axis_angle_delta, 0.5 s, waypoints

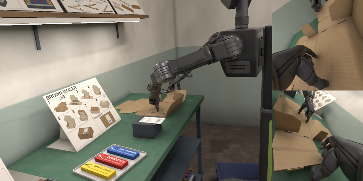R 552 -215 49, 7 16 -99, 56 81 17, 32, tips 12 9 91, 13 70 92, 5 37 63, -8 34 56, -18 33 50. L 550 60 13, 0 0 -100, -60 80 0, 48, tips 11 1 104, 13 -81 105, 5 -36 62, -8 -34 56, -18 -33 50. Base. Camera -210 1387 517, 55 -80 -24, -83 -54 -9

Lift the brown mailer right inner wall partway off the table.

right position: 0.4 -2.0 -4.7; rotation: 0.31 0.92 -0.23 0.2; gripper: 3.2; thumb: 0.0 0.0 0.0; index: 0.0 0.0 0.0; middle: 0.0 0.0 0.0; ring: 0.0 0.0 0.0; little: 0.1 0.0 -0.1
left position: -0.2 0.1 -1.9; rotation: 0.02 0.99 0.14 0.3; gripper: 3.3; thumb: 0.3 -1.0 0.1; index: 0.2 0.1 0.0; middle: 0.0 0.0 -0.1; ring: -0.1 0.0 0.0; little: 0.0 0.0 0.0
base: 0.0 0.0 0.0
